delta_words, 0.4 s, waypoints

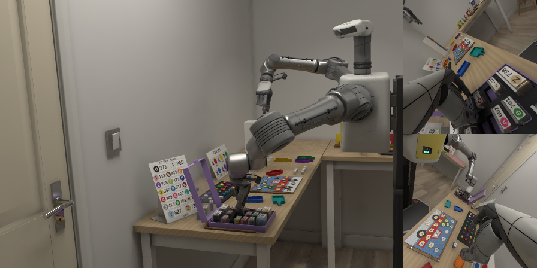R 309 263 2288, -1 100 0, -43 -1 -90, 29, tips 14 20 134, 16 82 136, 7 47 80, -11 43 71. L 119 571 1715, -19 98 8, -34 1 -94, 20, tips 15 -26 134, 17 -75 135, 7 -49 68, -11 -47 60. Base. Camera 609, -1 16 99, 100 6 0

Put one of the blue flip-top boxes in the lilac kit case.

R open 1t499500500i500500500m500500500r500500500 L up 6 open 2t500501500i500498500m500500500r500501500 B500500500
